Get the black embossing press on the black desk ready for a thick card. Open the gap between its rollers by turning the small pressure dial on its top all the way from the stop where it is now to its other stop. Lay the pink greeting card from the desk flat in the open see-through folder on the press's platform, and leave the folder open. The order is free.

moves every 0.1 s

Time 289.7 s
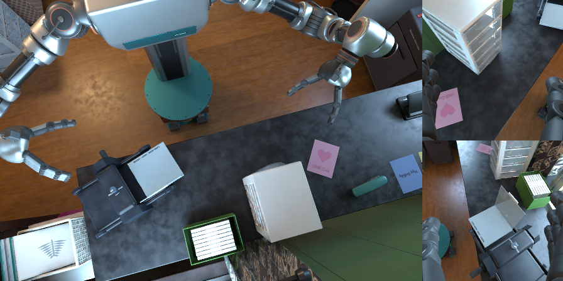C579 R401682280583555495504485401126t500425645i523574647m500574647r477574647e318715323 L575709317455561434423510563126t500576645i523426647m500426647r477426647e595739407

hold
R500498500 L500498500
R500493500e500493500 L500493500e500493500
R500487500e500486501 L500487500e500487500
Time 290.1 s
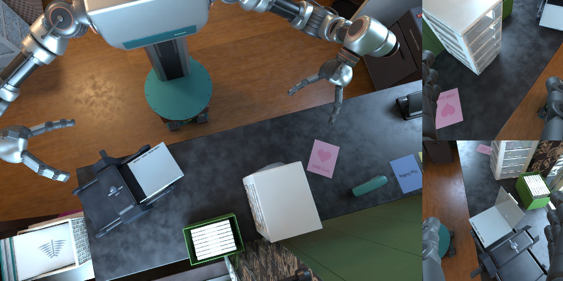C579 R401681280583555495504485401126t500425645i523574647m500574647r477574647e318714322 L575708317455561434423510563126t500576645i523426647m500426647r477426647e596738407

R500481500e500481500 L500481500e500482500
R500477501e501479498 L500477500e501478499
R500475500e502478498 L500475500e501476499
R500476500e501477499 L500476500e501477500
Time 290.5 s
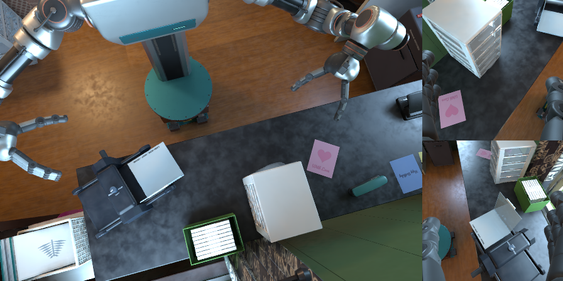C579 R401670280583555495504485401126t500425645i523574647m500574647r477574647e318704322 L575697317455561434423510563126t500576645i523426647m500426647r477426647e596728406

R500478500e500478500 L500479500e500479500
R500480500e500480500 L500480500e500480500
R500482500e500481501 L500481500e500481501
R500482500e499481501 L500481500e500481501
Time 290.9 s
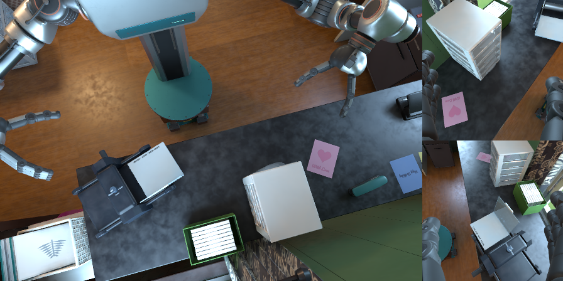C579 R401661280583555495504485401126t500425645i523574647m500574647r477574647e318695322 L575688317455561434423510563126t500576645i523426647m500426647r477426647e596719406

R500480500e500480500 L500481500e500481500
R500480500e500481500 L500481500e500481500
R500481500e500481500 L500481500e499481500
R500481500e500480501 L500480500e499480500
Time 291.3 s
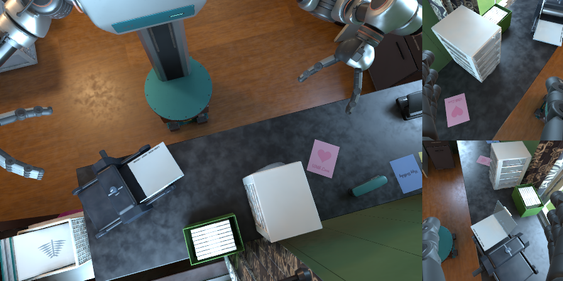C579 R401653280583555495504485401126t500425645i523574647m500574647r477574647e318687322 L575681317455561434423510563126t500576645i523426647m500426647r477426647e596710406

R500479500e500478500 L500478500e500478500
R500480500e499479501 L500480500e500480501
R500484500e498482503 L500485500e499483502
R500491500e498488503 L500491500e498490502
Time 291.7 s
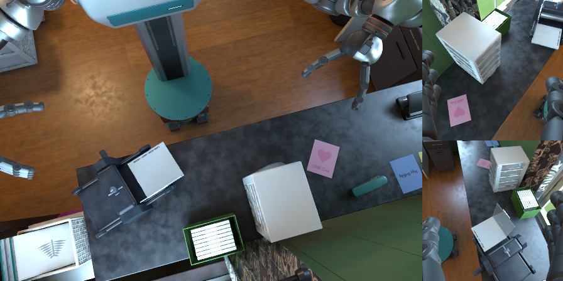C579 R401645280583555495504485401126t500425645i523574647m500574647r477574647e318678322 L575672317455561434423510563126t500576645i523426647m500426647r477426647e596702407

hold
hold
hold
hold
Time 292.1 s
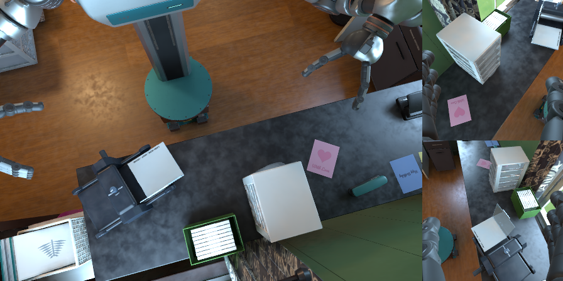C579 R401645280583555495504485401126t500425645i523574647m500574647r477574647e318677323 L575672317455561434423510563126t500576645i523426647m500426647r477426647e595701407

hold
Lt500497502i500502501m500502501r500502501
R500499500 Lt500472509i500512505m500512505r500512505
Lt500438510i500533510m500533510r500533510
Lt500410496i500555508m500555508r500555508
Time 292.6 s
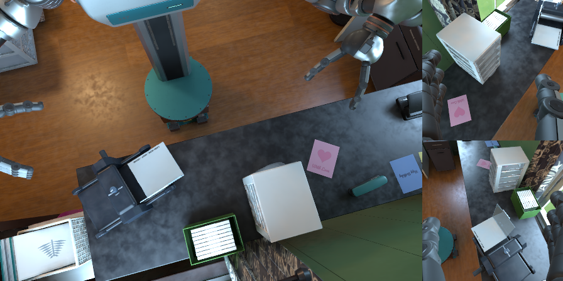C579 R401644280583555495504485401126t500425645i523574647m500574647r477574647e318677323 L575671317455561434423510563100t500555653i523437651m500437651r477437651e595701407

Lt500409479i500553504m500553504r500553504
Lt500435477i500535500m500535500r500535500
hold
Li500508499r500508499
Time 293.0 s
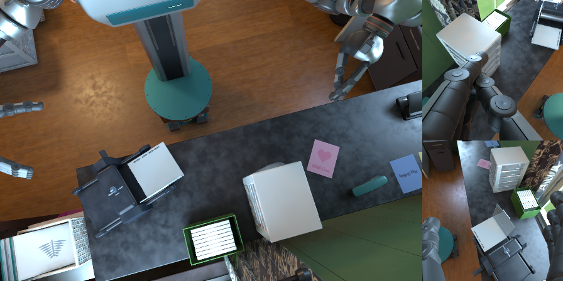C579 R401644280583555495504485401126t500425645i523574647m500574647r477574647e318677323 L575671317455561434423510563000t500482644i523487656m500471658r477487656e596701407

Lt500485489m500516499
Lm500516499
L498500498500500502500t500486489i500501500m500518499r500501500
L496502494501499507500t500485488m500517499e499501500
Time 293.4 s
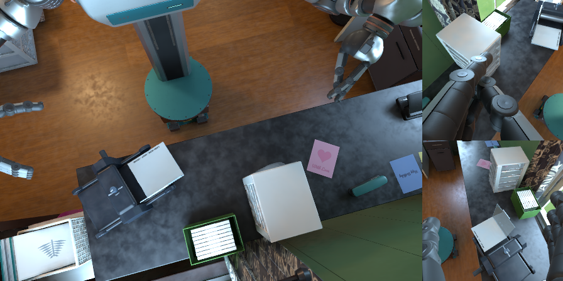C579 R401644280583555495504485401126t500425645i523574647m500574647r477574647e318677323 L575671317455560434423510563000t500482645i523491656m500470658r477491656e595701406

L493503489502497512500t500484486e499502502
L490504484503495517500m500515499e499503502
L488506479504494523500t500483485m500511499e498505502
L489508475506492529500t500480482m500510499e497507502
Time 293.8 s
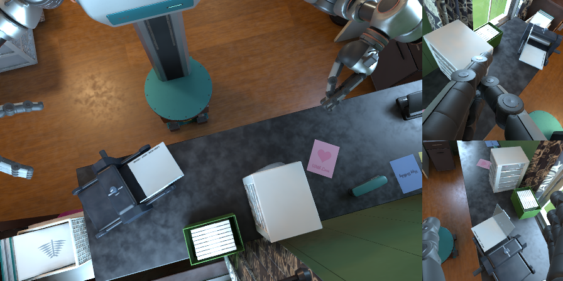C579 R401644280583555495504485401126t500425645i523574647m500574647r477574647e318677323 L570673310444550434419487558000t500484644i523491656m500471658r477491656e595702407

L491510471509489535500t500479481e496509503
L495514467512486540500t500480482e495510504
L501521463515483545500t500480481e494511504
L510530460518480549500t500481481m500510500e494511506
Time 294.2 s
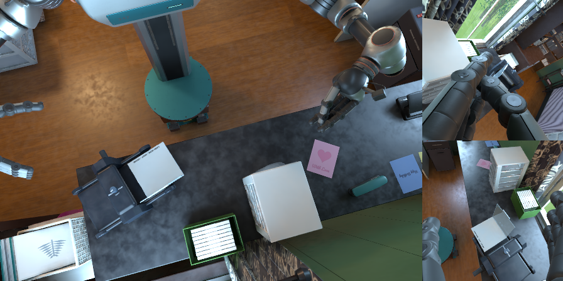C579 R401644280583555495504485401126t500425645i523574647m500574647r477574647e318677323 L568679295435526428434433535000t500484643i523491656m500471658r477491656e593706408

L520542459522476552500t500484484m500509500e494512507
L531557460526472554500t500483482m500507500e493513508
L541576465528467556500t500484483m500506500e493513509
L549586473529464558500t500485484m500511499e493512510
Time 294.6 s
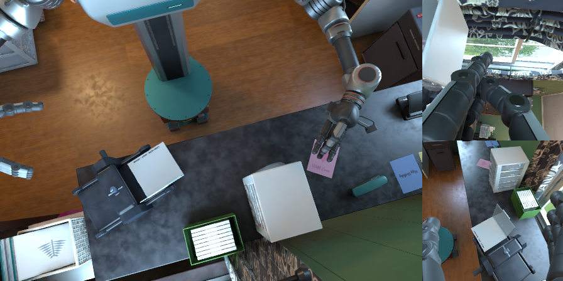C579 R401644280583555495504485401126t500425645i523574647m500574647r477574647e318677323 L581702278454510412502401488000t500481639i523491656m500469658r477491656e590711410

L550570480524463563500t500486487e493511505
L546538482517465567500t500488489e493510498
L539521484512468569500e494508493
L533524487510469569500t500486488m500508500e494507492
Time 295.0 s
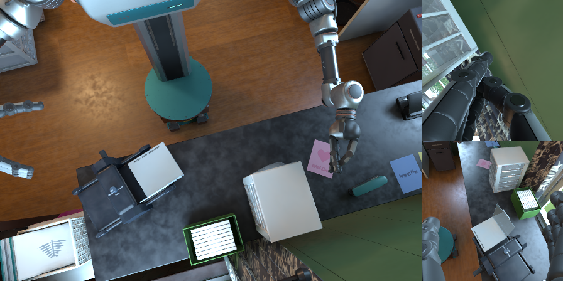C579 R401644280583555495504485401126t500425645i523574647m500574647r477574647e318677322 L602723270492511401589456488000t500483640i523491656m500470658r477491656e587715409

L525537492511470567500t500486489e493507491
L515548496512472564500e493507491
L505556502514473561500t500486489m500512499e494507491
L504557512516472556500t500487490m500512498e495505495
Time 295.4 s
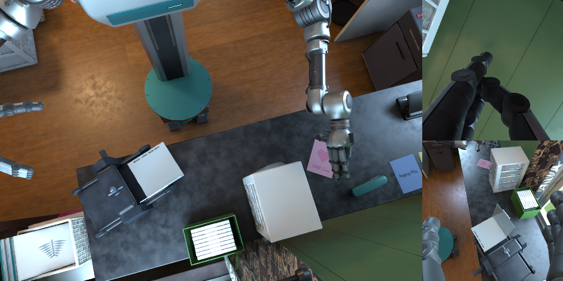C579 R401644280583555495504485401126t500425645i523574647m500574647r477574647e318677323 L610744268514533407583547529000t500481640i523491656m500468658r477491656e585718406

L508553523517471549500t500487489e497503501
L512546532517472541500t500488490e500501505
L511538535516474533500t500491492m500512499e501500507
L506530533514478527500t500489490m500514499
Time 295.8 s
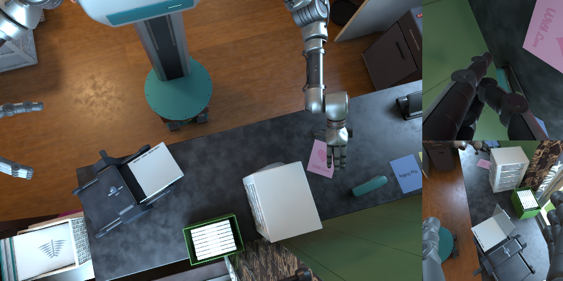C579 R401644280583555495504485401126t500425645i523574647m500574647r477574647e318677323 L613764279518561423529572563000t500479638i523491656m500470657r477491656e584719407

L501525529512482522500t500490491m500512499
L499519523510486517500t500491492m500514499
L498512516508490512500t500490491m500513499
L498507510505494508500t500491491
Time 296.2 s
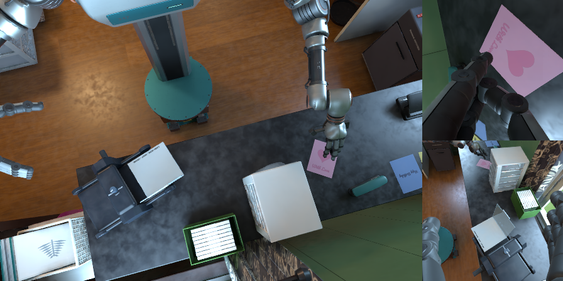C579 R401644280583555495504485401126t500425645i523574647m500574647r477574647e318677323 L614774292514578439487562577000t500479638i523491656m500469657r477491656e584719410

L499503505t500489490
Lt500491492
Lt500489491m500513498
hold
Lt500491492m500514498
